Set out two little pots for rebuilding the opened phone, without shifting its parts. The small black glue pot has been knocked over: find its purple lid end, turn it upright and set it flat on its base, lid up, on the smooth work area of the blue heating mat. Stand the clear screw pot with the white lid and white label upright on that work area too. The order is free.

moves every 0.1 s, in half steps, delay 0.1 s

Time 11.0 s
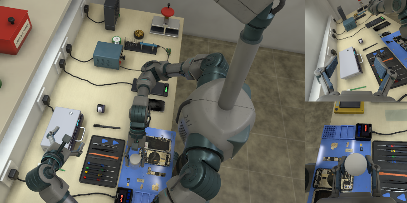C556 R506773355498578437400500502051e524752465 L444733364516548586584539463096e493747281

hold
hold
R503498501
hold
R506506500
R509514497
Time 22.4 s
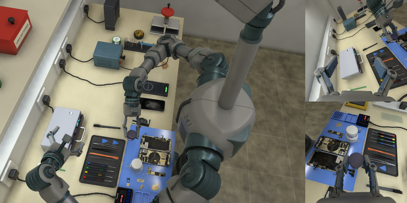C556 R501769387502567426401490488039e542738496 L444733364516548586584539463096e493747281

R508518493485512488500
R505514496490508491500
R502508499494506496500
hold
hold
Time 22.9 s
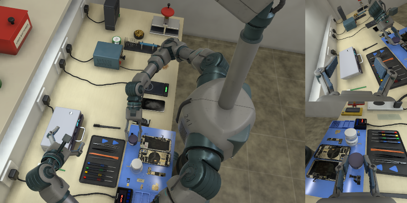C556 R503774385501557418400500499039e548742496 L444733364516548586584539463096e493747281

hold
R506506498
R509514495
R511522494
R509524497
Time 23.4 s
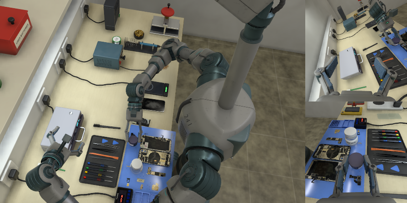C556 R503776385500557418400499499039e548743496 L444733364516548586584539463096e493747281

R506522498
R504518499
R502512499
R503506501
R503502501
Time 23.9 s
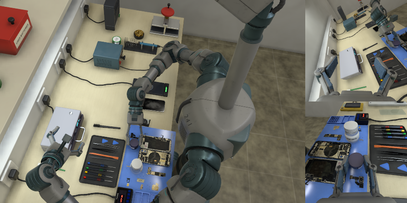C556 R504782384500557418400499499039e550746495 L444733364516548586584539463096e493747281

hold
hold
R503500501500500500521
hold
hold
